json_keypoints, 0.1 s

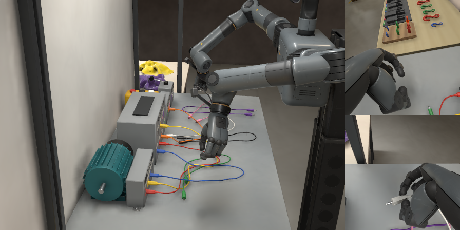R 476 -457 63, 37 0 -93, -50 -84 -20, 0, tips 11 35 106, 25 53 108, 6 45 63, -14 43 56. L 411 470 203, 37 -6 -93, 29 -94 17, 9, tips 17 -28 107, 26 -65 109, 6 -43 75, -13 -40 66. Base. Camera 388 1640 847, 9 -91 -40, -99 -11 1
{"right": {"points": [432.3, -457.6, 174.6, 481.3, -448.7, 65.0, 471.2, -465.5, 61.0], "thumb": [11.4, 35.2, 106.2], "index": [24.5, 53.5, 108.1], "middle": [5.6, 45.0, 63.3], "ring": [-13.6, 42.8, 56.2]}, "left": {"points": [366.6, 477.4, 314.5, 414.8, 456.7, 205.6, 406.4, 484.2, 200.5], "thumb": [16.7, -28.5, 107.2], "index": [25.6, -64.9, 108.6], "middle": [5.6, -43.4, 75.0], "ring": [-13.1, -40.5, 66.2]}, "base": [0.0, 0.0, 0.000]}

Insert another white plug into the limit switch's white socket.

{"right": {"points": [480.1, -466.0, 162.7, 529.1, -452.6, 53.5, 520.4, -470.7, 49.3], "thumb": [21.2, 57.6, 93.6], "index": [23.2, 33.1, 92.8], "middle": [5.6, 44.3, 64.0], "ring": [-13.3, 42.1, 56.8]}, "left": {"points": [367.1, 477.9, 313.9, 415.3, 457.1, 205.0, 406.8, 484.8, 199.9], "thumb": [16.8, -28.5, 107.2], "index": [25.4, -64.2, 108.3], "middle": [5.6, -43.5, 74.4], "ring": [-13.2, -40.5, 66.3]}, "base": [0.2, 0.0, 0.000]}
